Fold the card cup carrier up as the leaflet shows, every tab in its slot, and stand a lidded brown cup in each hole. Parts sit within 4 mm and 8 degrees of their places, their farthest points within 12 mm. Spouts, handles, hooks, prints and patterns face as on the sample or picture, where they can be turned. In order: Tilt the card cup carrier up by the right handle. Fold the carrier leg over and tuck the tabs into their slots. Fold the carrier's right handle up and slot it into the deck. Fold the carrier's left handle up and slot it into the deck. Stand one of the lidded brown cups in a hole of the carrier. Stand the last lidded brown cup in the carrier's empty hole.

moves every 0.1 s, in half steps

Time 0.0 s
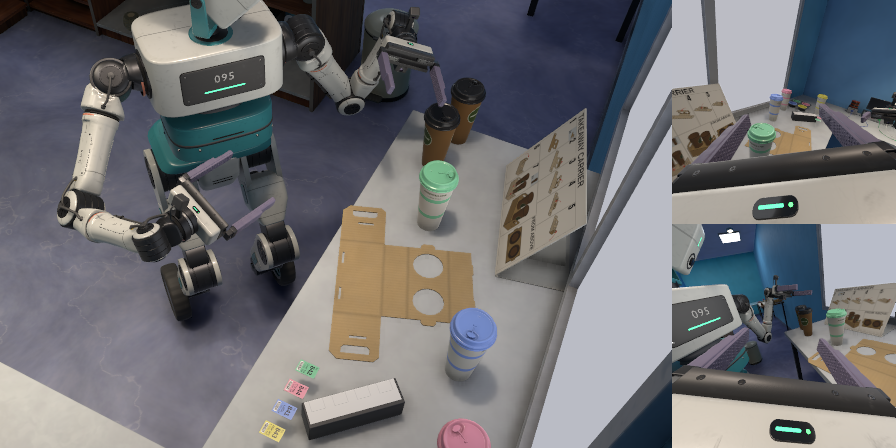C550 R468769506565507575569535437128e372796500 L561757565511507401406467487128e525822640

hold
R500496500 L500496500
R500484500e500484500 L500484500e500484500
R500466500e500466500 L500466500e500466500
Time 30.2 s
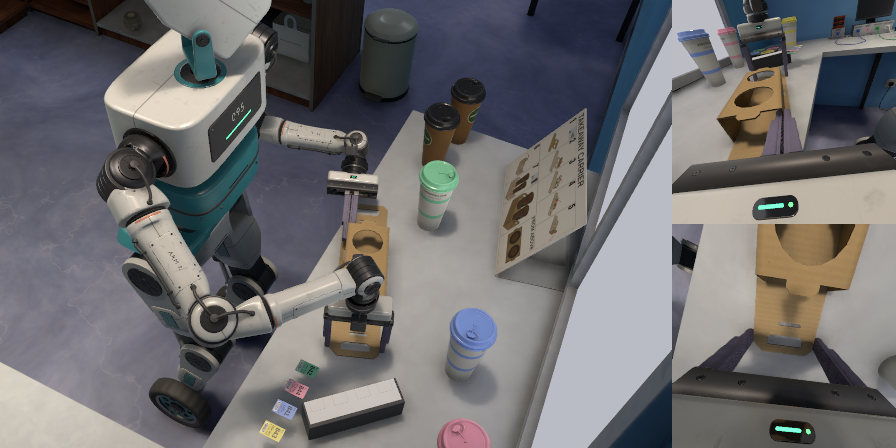C550 R528835442500600500600500491111e458766413 L523828512491531405400500509002e456808594

L497504503
L497506503
hold
L500508503
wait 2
L500504503
L500500503
L500498503
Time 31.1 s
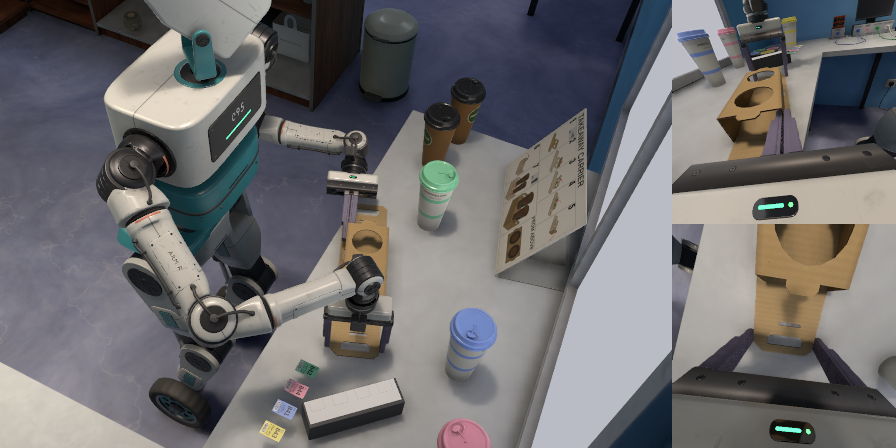C550 R528835442500600500600500491111e458766413 L523828512491531405400500509002e456808594

L500496503
hold
hold
L503498503
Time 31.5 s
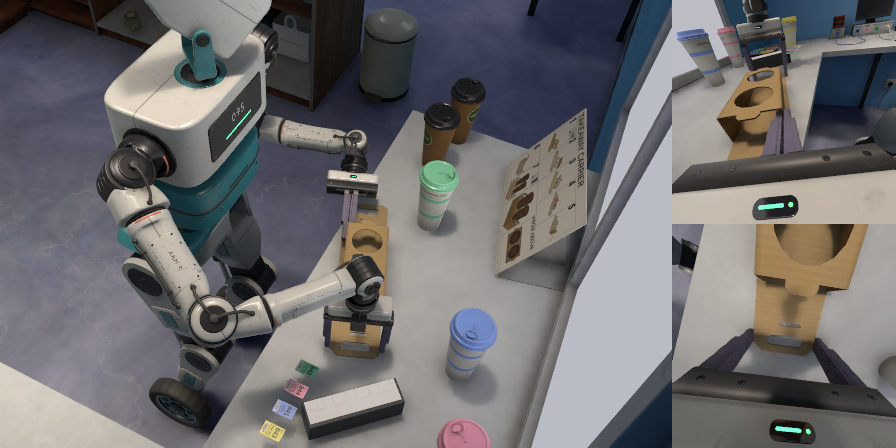C550 R528835442500600501600500491111e458766413 L523828512491531405400500509002e456808594

hold
hold
L500500503
L500504503
L500506503
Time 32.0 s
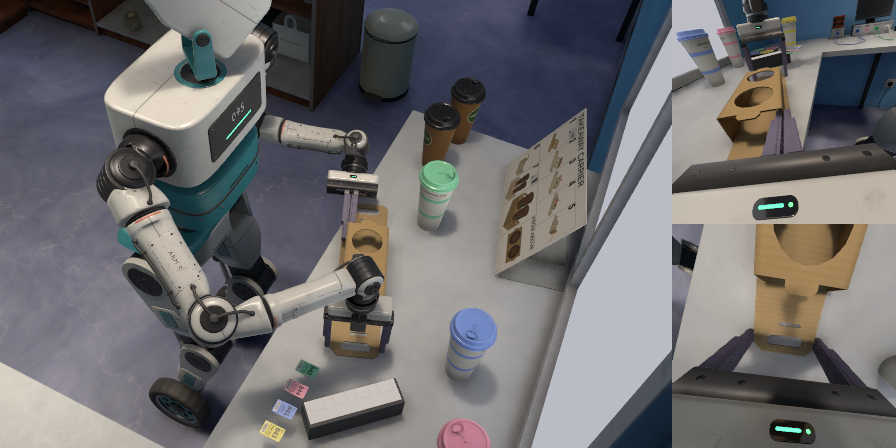C550 R528835442500600501600500490111e458766413 L523828512491531405400500509002e456808594

L502506501
L502506501
hold
L502506501
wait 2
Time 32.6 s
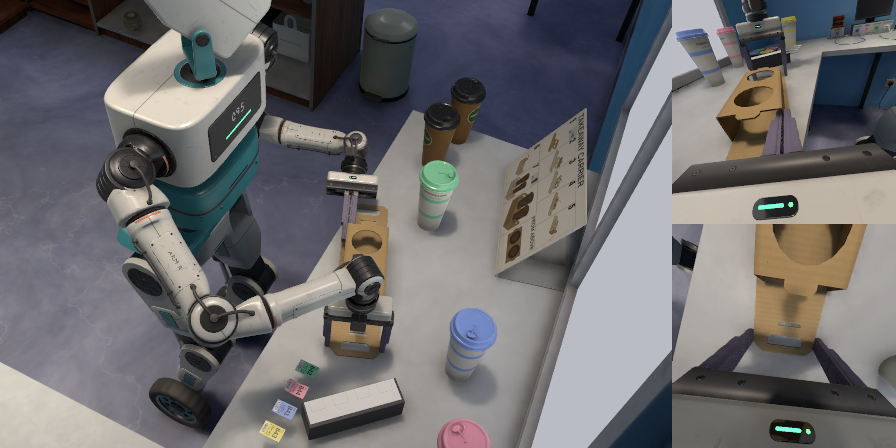C550 R528835442500600500600500490111e458766413 L523829512491531405400501509002e456808594

hold
R500500500
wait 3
R501500498500500500517
R500502497
hold
hold
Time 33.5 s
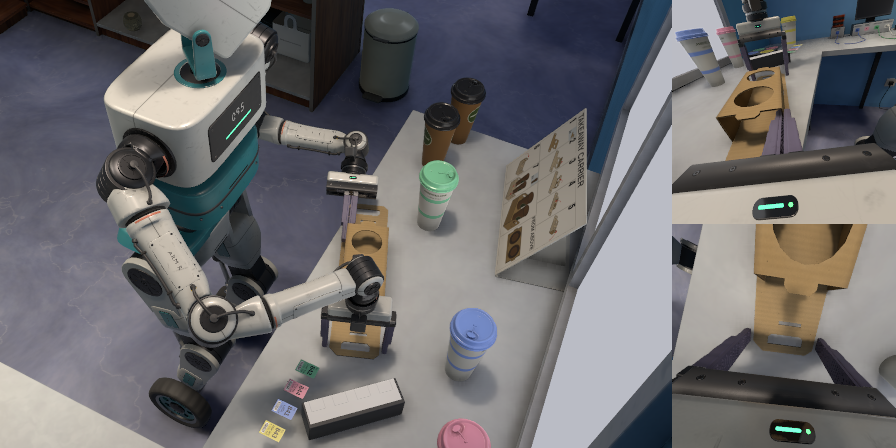C550 R528835442500600500600500490128e458766413 L523829512491531405400501509002e456808594

hold
R500500500
L502502501
R500498497503500500500 L500500503
R499496492508500499500 L502494504
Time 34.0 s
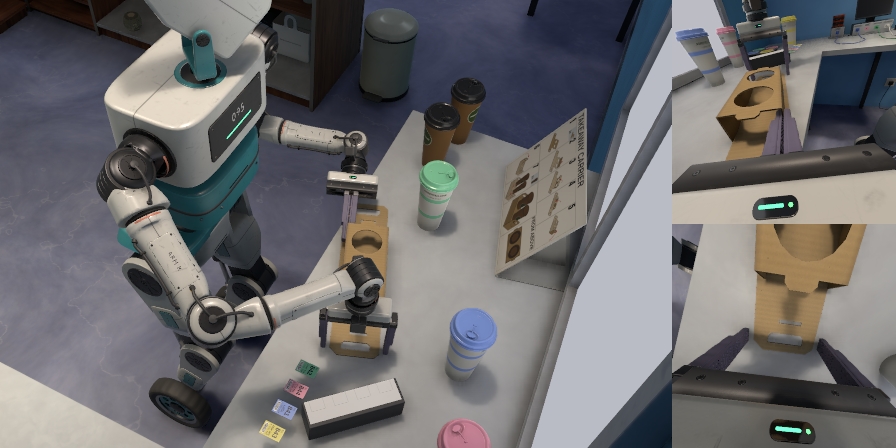C550 R528835441500600502600500490128e458766412 L523829512491531405400501509002e456808595

R499492483515500497500 L502480504
R496486476523500498500 L500468503
R489484470528500498500 L500462503
R476484472528500498500 L500464506
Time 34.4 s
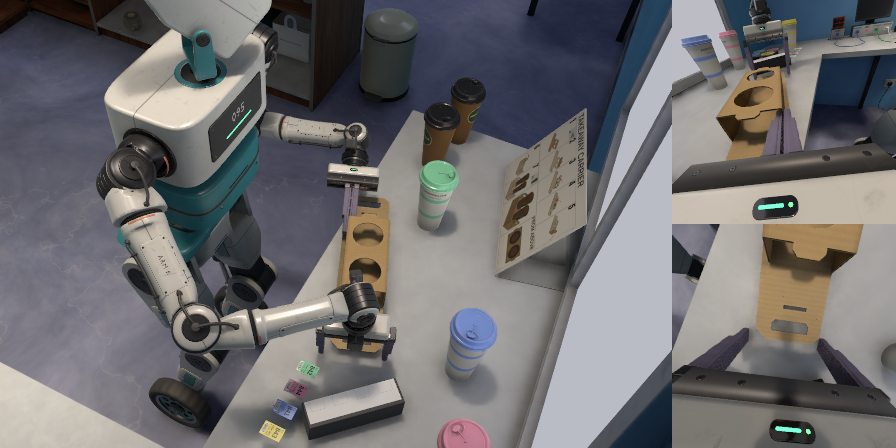C550 R526832436502598519600500490128e452765408 L523822513491532406400500509002e457807596

R453488484523500498500 L502472504
R432492497513500497500 L500484503
R414496506506500500500
R409494512 L500498500
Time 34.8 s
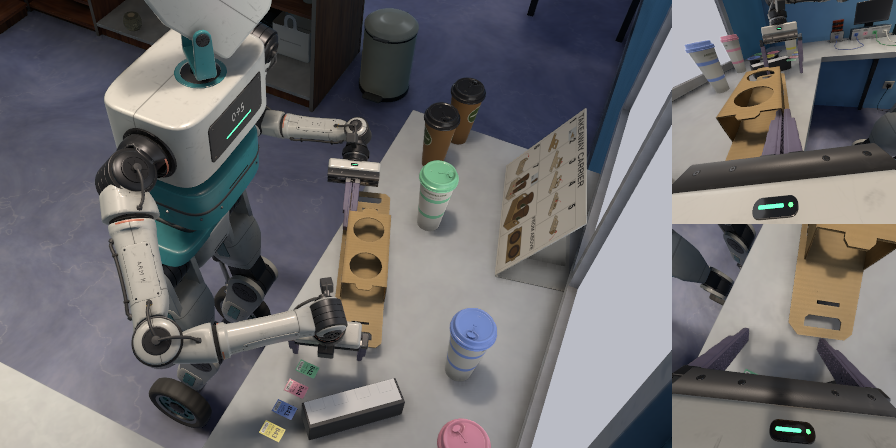C550 R510830435503596527600499490128e437765401 L523819514491532406400500509002e457807597

R425482515
R448468519502498501500 L500504500
R474452525509498502500 L500512500
R492446538518498500500 L504518498
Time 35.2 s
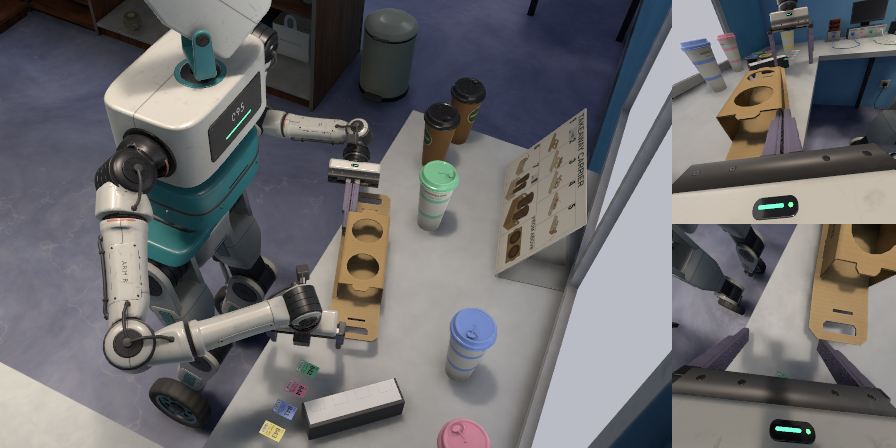C550 R501822439504595531599499489128e427762397 L523821514489532406401500511002e458807598

R500448550527498499500 L504522495
R502458559533496499500 L502524494e487502484
R506468565535496498500 L501524496
R509476567537498497500 L500524497
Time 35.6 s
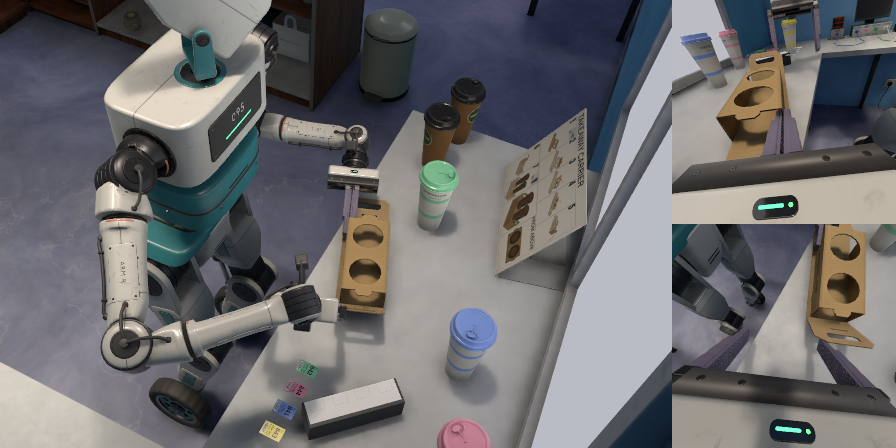C550 R502813452505585552600500491128e426762397 L524826514491531405400500509002e457808596

R509484567537500497500 L498520499
R508488562531500497500 L500514500
R505492554523500498500 L500508500
R504496542514500499500
